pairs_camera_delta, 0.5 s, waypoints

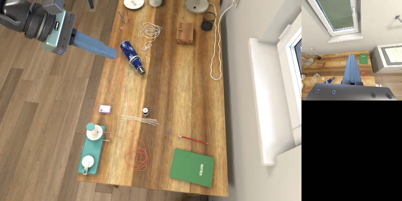R -93 -109 523, 77 25 58, -16 97 -20, 0. Camera 1954, -1 -44 -90

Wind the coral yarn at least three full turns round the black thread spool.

position x=-8 y=-66 z=+90 rotation rx=-3.5 ry=-1.2 rz=-2.5
